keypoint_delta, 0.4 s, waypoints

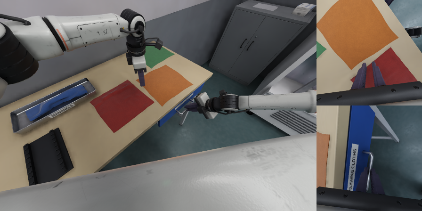R 184 555 354, -39 81 43, 56 58 -59, 12. L -83 388 410, -2 100 6, 21 7 -98, 20. Base. Head -10 56. Camera 1309, 0 83 56, 100 0 0

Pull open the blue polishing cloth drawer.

R617499374507509490494495504 L501498498499501501499501501 B500500499 E500499
